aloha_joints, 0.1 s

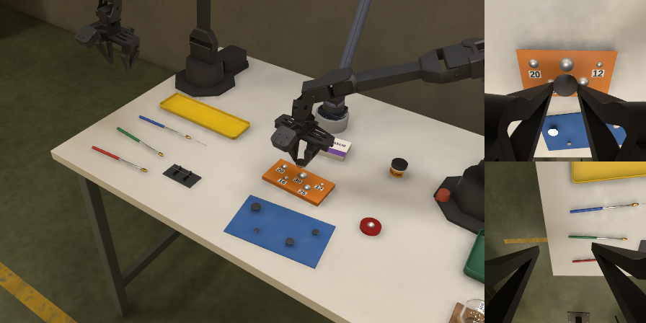R joints 2 -4 99 -5 85 -1, 397 -472 201, 0 -8 -100, -7 99 -8, 66. L joints 61 23 87 0 69 61, 284 73 76, 1 -1 -100, 0 100 -1, 29. Camera 1088 534 842, -59 -48 -64, -64 77 1
[1.061, 0.399, 1.519, -0.008, 1.211, 1.063, 0.43, 0.041, -0.073, 1.735, -0.080, 1.481, -0.020, 1.00]

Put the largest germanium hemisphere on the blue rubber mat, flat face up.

[0.998, 0.403, 1.460, -0.004, 1.245, 0.996, 0.40, 0.041, -0.073, 1.735, -0.080, 1.481, -0.020, 1.00]
